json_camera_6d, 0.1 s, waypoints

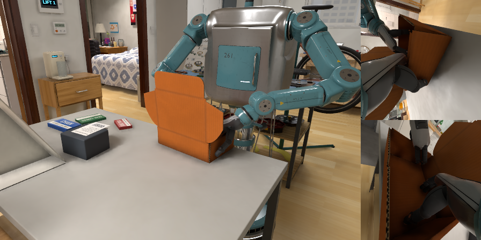R 12 74 975, -1 95 32, 15 32 -94, 89, tips 19 -8 124, 21 97 126, 4 95 124. L 117 109 847, -36 91 -20, 80 18 -58, 4, tips 16 -39 122, 22 -57 123, 4 -58 123. Base. Camera 415, 1 -94 -34
{"right": {"position": [0.012, 0.074, 0.975], "rotation": [0.988, -0.038, 0.148, 0.153, 0.318, -0.936], "gripper": 0.089, "thumb": [0.019, -0.008, 0.124], "index": [0.021, 0.097, 0.126], "middle": [0.004, 0.095, 0.124]}, "left": {"position": [0.117, 0.109, 0.847], "rotation": [0.490, 0.364, 0.792, 0.796, 0.184, -0.577], "gripper": 0.004, "thumb": [0.016, -0.039, 0.122], "index": [0.022, -0.057, 0.123], "middle": [0.004, -0.058, 0.123]}, "base": [0.000, 0.000, 0.000]}

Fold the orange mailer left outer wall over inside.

{"right": {"position": [-0.004, 0.084, 0.964], "rotation": [0.981, -0.053, 0.187, 0.194, 0.323, -0.926], "gripper": 0.085, "thumb": [0.015, -0.003, 0.125], "index": [0.021, 0.096, 0.126], "middle": [0.004, 0.097, 0.125]}, "left": {"position": [0.110, 0.114, 0.835], "rotation": [0.447, 0.393, 0.803, 0.822, 0.174, -0.542], "gripper": 0.001, "thumb": [0.018, -0.063, 0.110], "index": [0.020, -0.043, 0.117], "middle": [0.004, -0.052, 0.121]}, "base": [0.001, 0.000, 0.000]}
